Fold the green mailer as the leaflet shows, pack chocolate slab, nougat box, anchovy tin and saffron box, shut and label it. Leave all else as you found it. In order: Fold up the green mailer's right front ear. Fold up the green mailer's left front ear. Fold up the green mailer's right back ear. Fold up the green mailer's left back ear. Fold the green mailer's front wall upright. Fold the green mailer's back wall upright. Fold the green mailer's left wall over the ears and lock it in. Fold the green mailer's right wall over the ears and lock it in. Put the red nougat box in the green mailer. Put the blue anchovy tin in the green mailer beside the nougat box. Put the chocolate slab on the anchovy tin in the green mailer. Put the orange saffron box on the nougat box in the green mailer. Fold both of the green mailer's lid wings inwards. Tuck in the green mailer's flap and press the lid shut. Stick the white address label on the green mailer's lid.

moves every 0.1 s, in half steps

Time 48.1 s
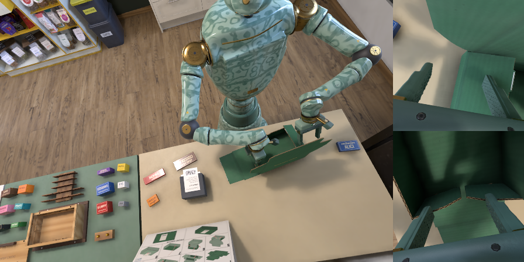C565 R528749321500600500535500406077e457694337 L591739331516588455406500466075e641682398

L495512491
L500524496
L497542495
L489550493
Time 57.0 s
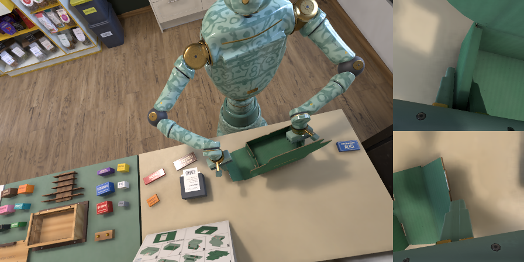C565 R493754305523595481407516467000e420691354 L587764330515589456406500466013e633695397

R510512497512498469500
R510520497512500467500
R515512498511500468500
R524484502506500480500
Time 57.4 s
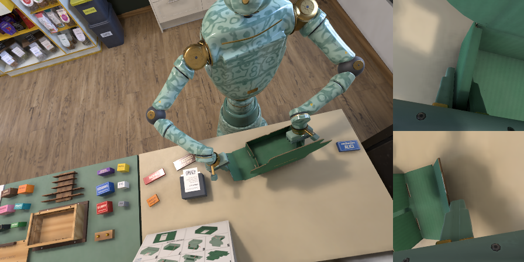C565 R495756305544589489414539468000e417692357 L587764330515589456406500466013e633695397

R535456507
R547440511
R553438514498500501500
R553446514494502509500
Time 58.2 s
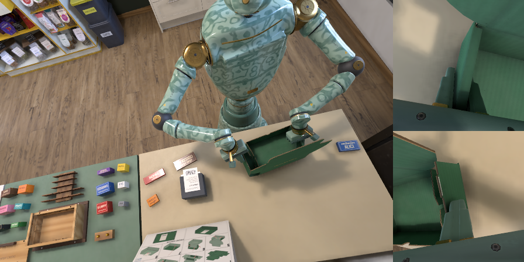C565 R514737311536591480410529467000e428690347 L587764330516589456406500466013e633696397

R544490487475504520540
R537496484475504520530
R534504486475502517525
R537518492481502514500
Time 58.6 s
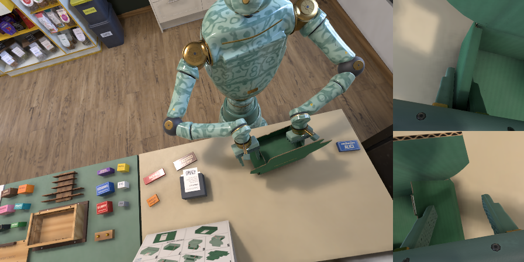C565 R523735309522590463406509466067e440692341 L587764330516589456406500466013e633695397

R537528496486500511508
R522522498491500505500
R508512498
R503524498
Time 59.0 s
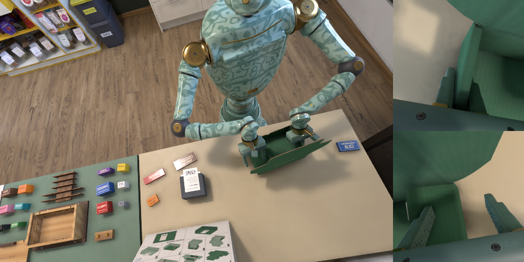C565 R528739309517587454406500466075e447696340 L587764330516589456406500466013e633696397

R503544498501500502500
R513550502
R519544505
R514526503
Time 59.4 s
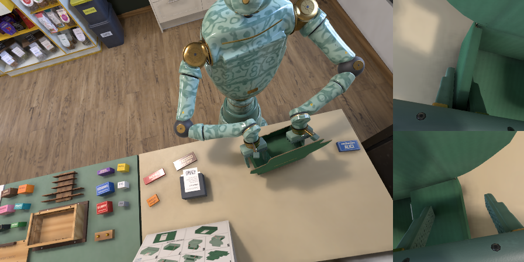C565 R531748309517587454406500466075e450700342 L587764330516589456406500466013e633696397

hold
hold
R499502498500500500471
hold
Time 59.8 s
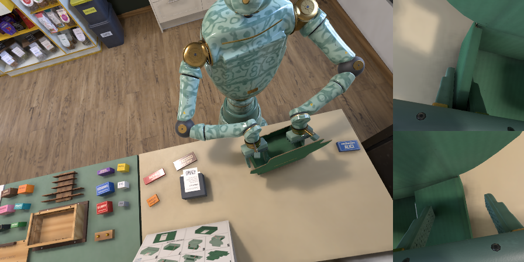C565 R532749310517587454406500466074e450701342 L587764330516589456406500466013e633696397

hold
R498504497
R501506497
R513506502
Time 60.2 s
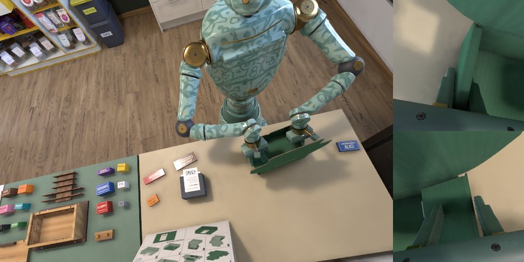C565 R532748310517587454406500466046e451701342 L587764330516589456406500466013e633696397

R525512506501500502497
R522528505
R506540499500500500495
R500554500
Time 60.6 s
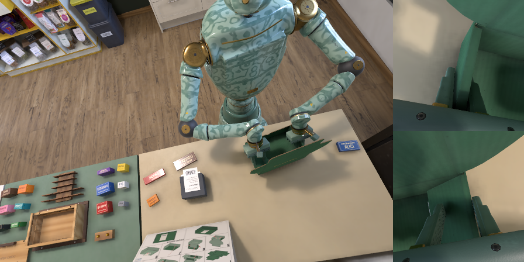C565 R534752310516587453406499467040e454703343 L587764330516589456406500466013e633695397

R498564501504498500494
R496556498 L501520497
R495546496504498500483
R490526495
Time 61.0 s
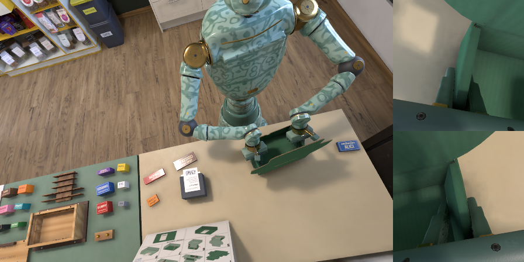C565 R533761310517587454406500466026e452706345 L587764330516589456406500466013e633695397

R487522498501500502490
R484522496502500503490
R484522496500500504490
R486522497501500506490
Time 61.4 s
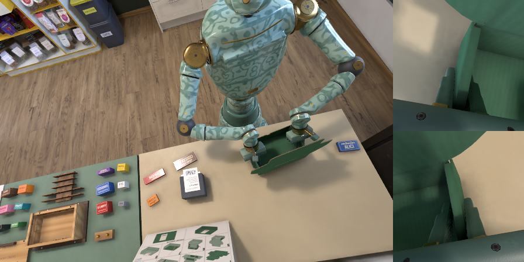C565 R532761309519587454406502466017e450706345 L587764330516589456406500466013e633696397

R491520496501500506491
R493518497503500505493
R497514499502498503495
R497514499501498502495
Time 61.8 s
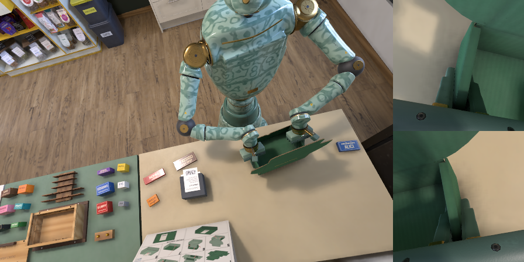C565 R531762309517587454406500466009e450706345 L587764330516589456406500466013e633696397

R497514499503500501495
hold
hold
R497514499501500502508
R497518499
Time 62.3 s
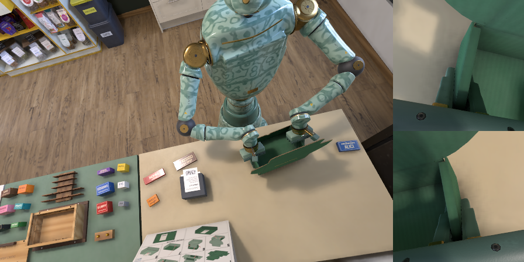C565 R531763309517587454406500466010e450706346 L587764330516589456406500466013e633696397

R497524499
R498524497
R498526497
R498526497
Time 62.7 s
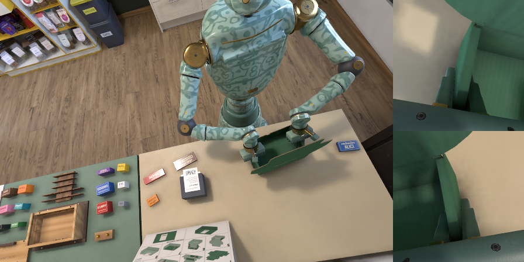C565 R531764310516588455406500466010e451707346 L587764330516589456406500466013e633696397

R498528497
R498530497
hold
R497530495
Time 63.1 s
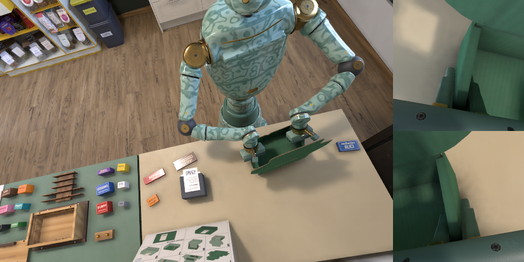C565 R531764310516588455406500466009e451707346 L587764330516589456406500466013e633696397

R497532495
hold
hold
hold
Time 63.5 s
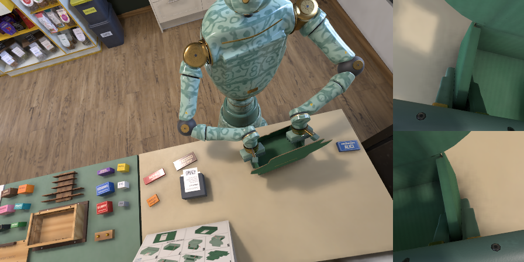C565 R531764310516588456406500466009e451707346 L587764330516589456406500466013e633696397

R499528494497498499490 L501518497
R499516494 L501512497
R499506494496498498521 L501504497496498498517
R499502494
L501504497
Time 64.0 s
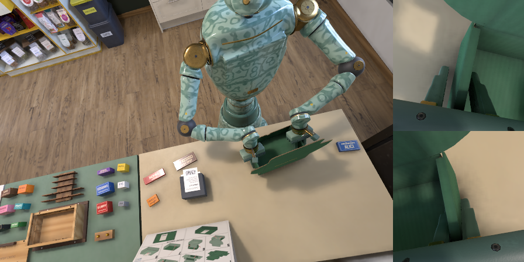C565 R531764310516589456406500466009e451707346 L587764330516589456406500466030e633696397

hold
hold
hold
R498502497 L500502500
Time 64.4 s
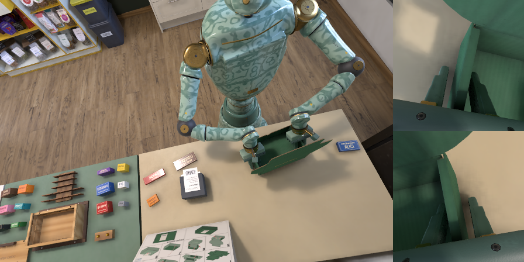C565 R531764309517588455406500466030e451707346 L587764329516588456406500465030e633696397

R495486503 L499486505
R495464510497500499500 L496466512
R493444519 L495444519
R490436522 L494436525
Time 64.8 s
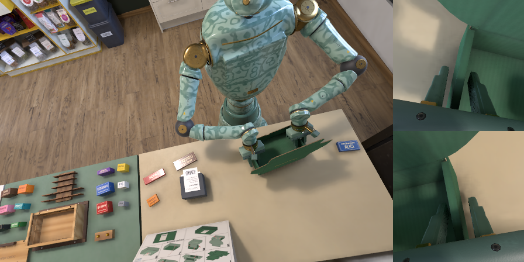C565 R529757312517587455406500466030e448705345 L587757332517588455406500465030e635693397

R487434522 L497434525e518466499
R481436519501498502537 L499438526500498500540e519464500
R453452512503488505500 L519456524503486505540
R426468501502476508500 L538478519508474509540
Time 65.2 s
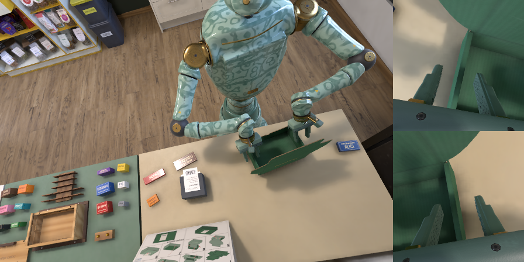C565 R524744315517588456407499462063e442699344 L588745337517588456408499462063e640687398

R407478493503468510500 L550488516509468511515
R400482490505468511500 L552490515509466511500
R398486490505470511500 L556492515509466511500
R399490491506470510500 L557494512507466512500
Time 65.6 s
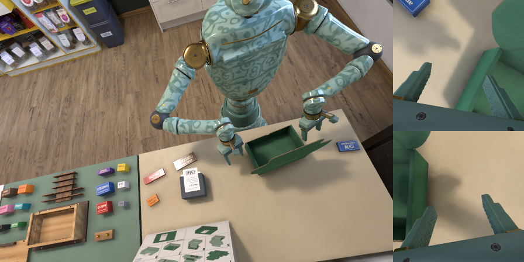C565 R503740313520590462419494442067e421688351 L599742341519592466420494440078e645683404

R398494490506468510500 L557498510507466512500
R398498487505468511500 L558500507509468511500
R398502487505468511500 L557502505509468511500
R399504489505468511500 L557504501507468512500
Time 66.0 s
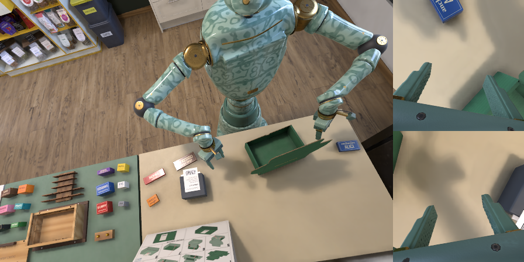C565 R481740310521593471436491424067e407677362 L611742342517596477438492422078e649681409

R400504486503468510500 L557506498507466512500
R400506486503468510500 L558508495509466511500
R398510487505468511500 L555510490508468509500
R397510485505468511500 L554514486506468510500
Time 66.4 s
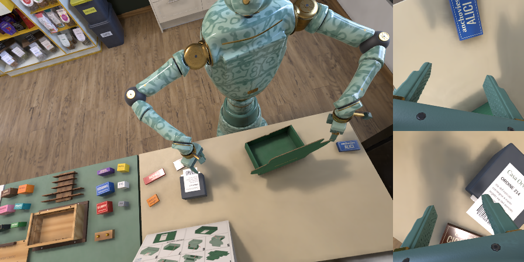C565 R459741307520595478456489411067e400669370 L624744341514598486460493409078e651680412

R399510484505468511500 L551518480507466512500
R400512486505468511500 L546518476507466512500
R399514484505468511500 L533518470509468511500
R399514484505468511500 L522518468508468509500
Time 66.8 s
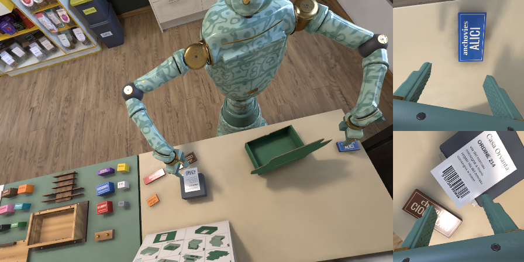C565 R440743303518597485476489404067e399666373 L633747337508600494482495402078e649681408

R399514484505468511500 L510514470506468510500
R402514485503468510500 L501510478506470510500
R400512486503468510500 L497504488504480507500
R402512485503468512500
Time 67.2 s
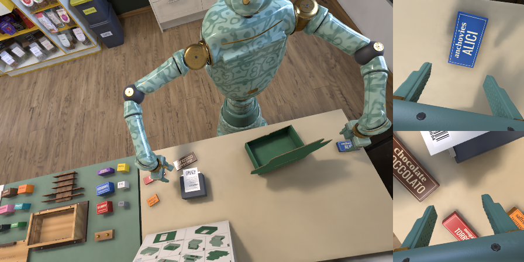C565 R416747299513599492503492400067e400668371 L635751331500600501506501400078e644682402

R400512486503468512500
R402512485505470511500 L501500502
R407512486505468511500e526524466
R419510486503468512500
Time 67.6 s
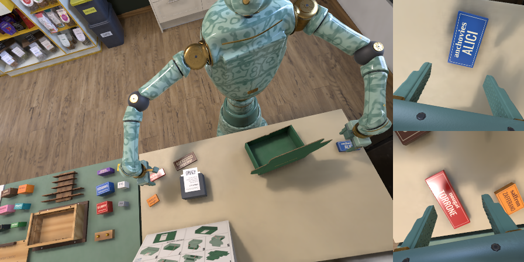C565 R395749295507600497527496404067e404674365 L635751331500600500506500400078e644682402

R437504489503468512500
R456504494505470511500
R476502496502482508500
R492500498500494504500
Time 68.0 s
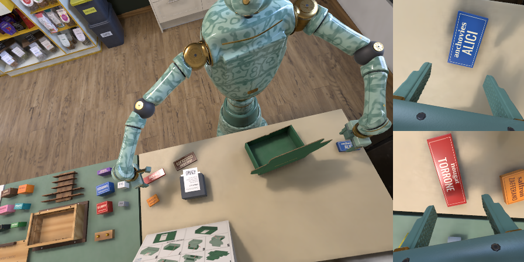C565 R385750293501600501545500411067e409677359 L635751331500600500506500400078e644682402

hold
hold
R502500499
hold
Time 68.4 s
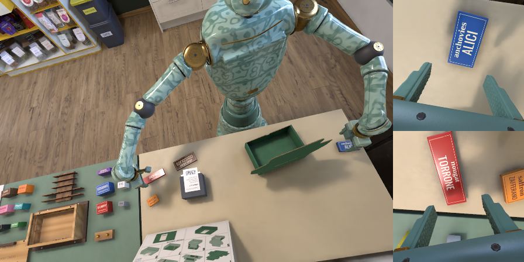C565 R385750293500600500545500411067e409677359 L635751331500600500506500400078e644682402

hold
L499498503
hold
hold
hold
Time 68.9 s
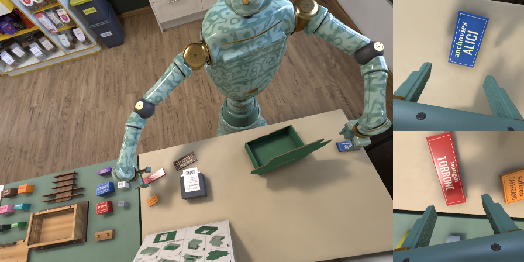C565 R385750293500600500545500411067e409677359 L635750332500600500506500400078e644682402

R507508508 L512508500
R517518516 L523518500
R523528523500502500500 L533528501
R529536525 L538536500500498500500
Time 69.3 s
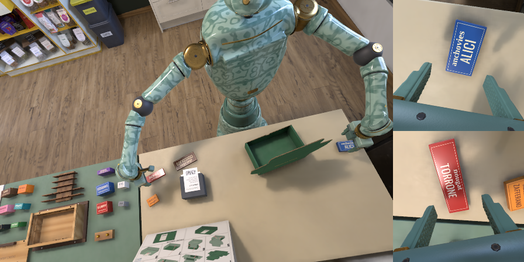C565 R388754296500600500545500411067e407677362 L639754332500600501506501400078e644684402

R529546525 L537546499
R524550520 L529550498
R513542513 L519542500
R504530507 L507530500
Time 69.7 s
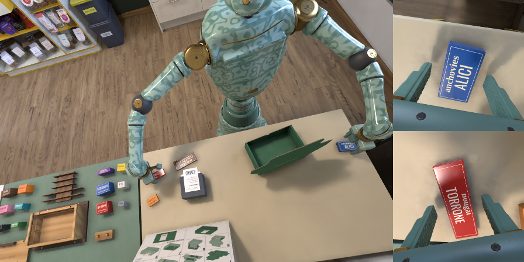C565 R392763300500600500545500410067e406679365 L645763332500600501507501400078e640688400

R501520502 L503520501
R501514502 L500512500
L500506500
hold
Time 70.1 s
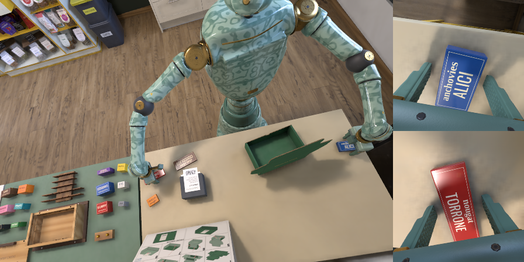C565 R393767300500600500545500410067e406680364 L646767331500600501507501400078e639690400

R500500500
R500500500500500500469 L500500500500500500468
hold
hold
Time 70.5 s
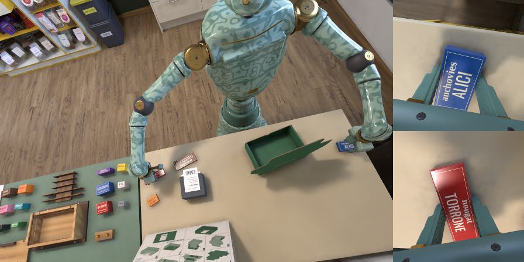C565 R393767300500600500545500410039e406680364 L646767331500600501507501400049e639690400

L499500503
hold
hold
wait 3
R500500504
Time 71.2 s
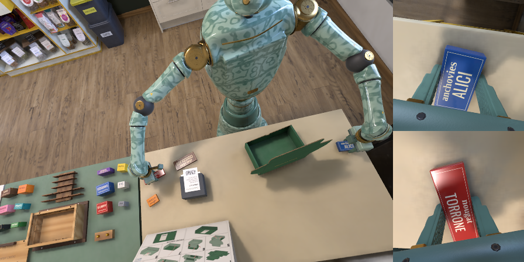C565 R393767300500600500545500410039e406681364 L646767332500600501507501400049e639690400

hold
hold
hold
R499490503 L500492500
R499480503 L500482500
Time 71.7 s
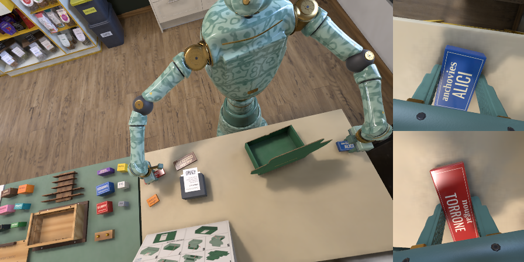C565 R393766301500600500544500410039e406680365 L646766331500600501507501400049e639690400

R500466500 L500466500
R507460503500502500500 L497458502500504500500
R534468517500512500500 L483462510500516500500
R566484532500524500500 L466472518500530500500
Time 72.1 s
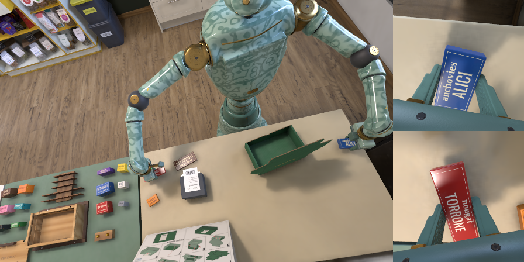C565 R396760302500600500541500409039e403674368 L644759332500600501502501400049e643687402

R586490541500530500500 L457476522500536500500
R593490542500530500500 L452478522501538502500e517486516
R597490537500530500500 L451478523501538502500
R598488534502530499500 L452476525501538502500
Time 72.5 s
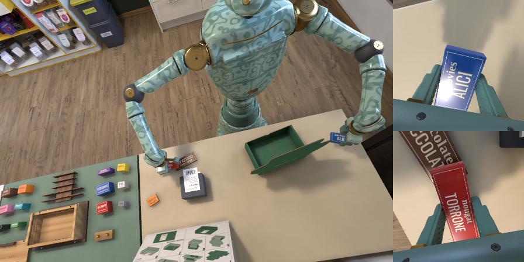C565 R417758312499600500517500402039e399669373 L633754337501600500471500404049e646684406

R599486531501530497500 L452476525501538502500
R599484529499530498500 L452476522501538502500
R602484525500530500500 L451476523500538500500
R600484521500530500500 L452478522500538500500
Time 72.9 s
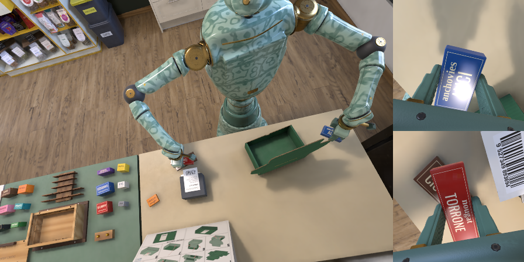C565 R439754318499600500495500400039e399669372 L622749342501600500445500417049e648683408

R600484519499530498500 L454478524501538502500
R598484515501530497500e521524469 L454476524501538502500
R600482514502530499500e529526459 L454476524500538500500
R599482512500530500500 L452478522501536502500
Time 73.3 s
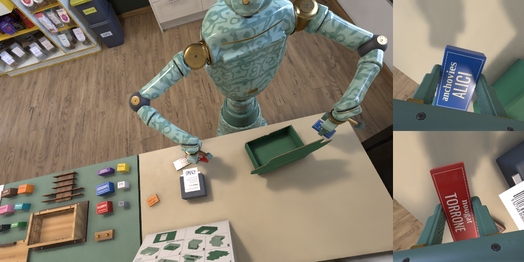C565 R457751321500600500476500403039e404675365 L613745346501600500425500433049e649681409

R601484511500530500500 L456478520503536501500
R601482509500530500500 L461480517500538500500
R601482509499530498500 L471484513500538500500
R600484507499530498500 L478490511501534502500
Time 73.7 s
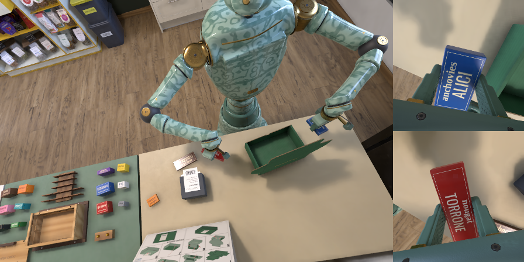C565 R479748324499600500455499411039e415682355 L605741349501600500410500457049e648680407

R599484505502530499500 L488494507501522502500
R601484504502530499500
R601484504499530498500
R603484503499530498500
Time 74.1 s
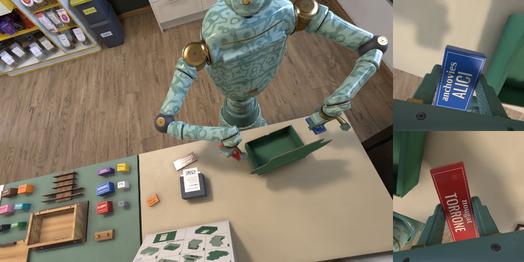C565 R504744325500600500434500425039e431686343 L603740350500600500406500466049e648680407

R602486501499530498500
R600488500500530500500
R600488500500530500500
R599488501499530498500
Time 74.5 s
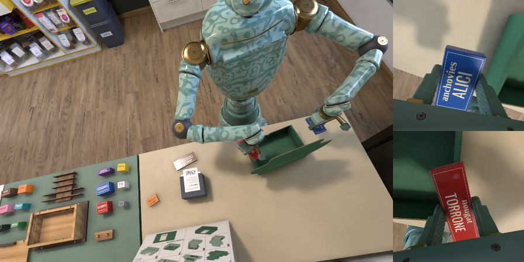C565 R526742325499600500419500441039e451686335 L603740350500600500406500466049e648680407

R594490501499530498500
R583492501499530498500
R563496499499530498500
R544496499499528498500
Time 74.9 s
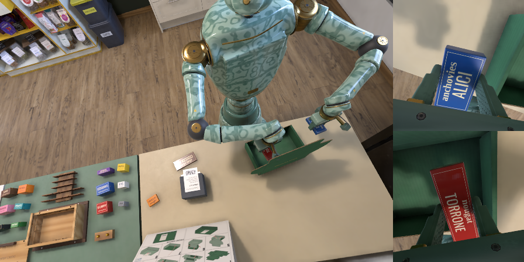C565 R542741325499600500408499461039e469685332 L604740350500600500406500466049e648680407

R523498500499516498500
hold
hold
R498498501502500499500
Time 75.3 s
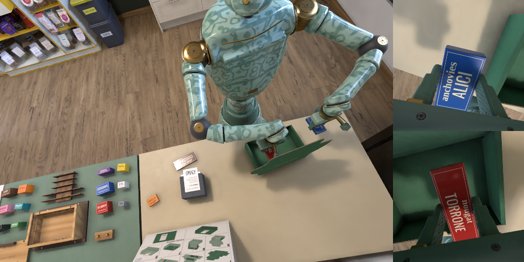C565 R544740325500600500406500465039e472684332 L603740350500600500406500466049e648680407

hold
R498498501500500500500
R500502500
R500518500
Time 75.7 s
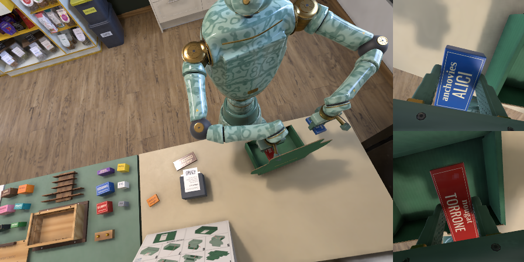C565 R544741325500600500406500465039e472684332 L603740350500600500406500466049e648680407

R502538499
R503554498
R503562498
R502566499e509546518
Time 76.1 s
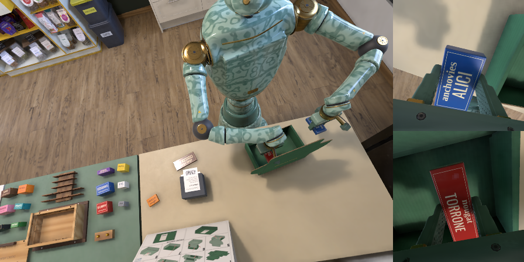C565 R545753325500600500406500465039e473691335 L604740350500600500406500466049e648680407

R502564499
R502552499
R502536499
R500526500
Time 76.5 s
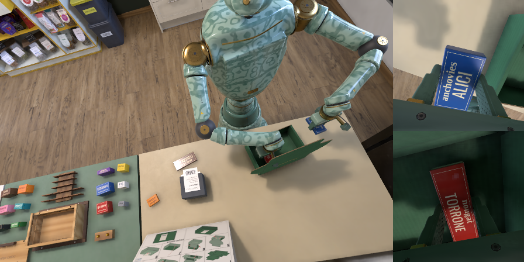C565 R545764324500600500406500465039e474698338 L604740350500600500406500466049e648680407

R498518501500502500515
R499508503
hold
R500500500
R500496500 L497498499
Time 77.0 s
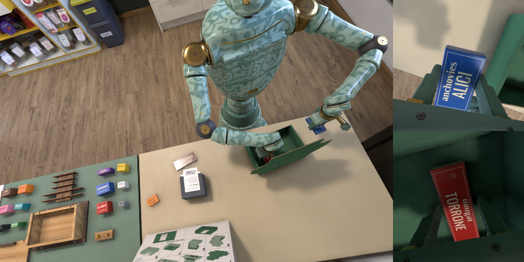C565 R545766324500600501406500466054e475699339 L603740350500600500406500466049e648680407

R498480501 L481498493
R498462504 L465498484
R497440507 L447500474
R497422507 L434500468
